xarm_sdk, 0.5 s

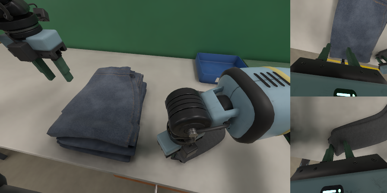R 382 -61 838, 6 -11 -99, 56 -82 13, 30. L 462 314 1019, 8 -2 -100, 3 -100 2, 50. Base. Head 10 45. Camera 221 14 1223, 70 12 -71, 17 -98 0
right.set_servo_cartesian([382.0, -60.7, 838.3, 172.8, 0.5, 34.6])
right.set_gripper_position(232)
left.set_servo_cartesian([461.6, 313.5, 1019.0, 178.7, -4.6, 1.7])
left.set_gripper_position(383)
base.move(0.0, 0.0, 0.0)
head.move(10.0, 45.1)

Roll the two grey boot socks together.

right.set_servo_cartesian([382.0, -60.7, 838.2, 172.8, 0.5, 34.6])
right.set_gripper_position(185)
base.move(0.0, -0.2, 0.0)
head.move(9.9, 45.1)
